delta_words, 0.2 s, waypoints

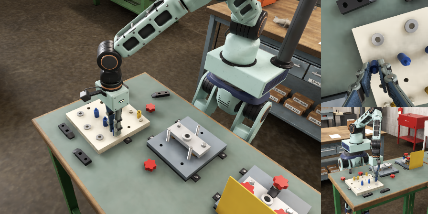R -115 630 618, 0 100 0, -67 0 74, 17. Base. Camera 1543, 4 65 76, 100 -7 0

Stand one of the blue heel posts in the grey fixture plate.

R right 1 up 15 tipaway 0 close 17 B500500500
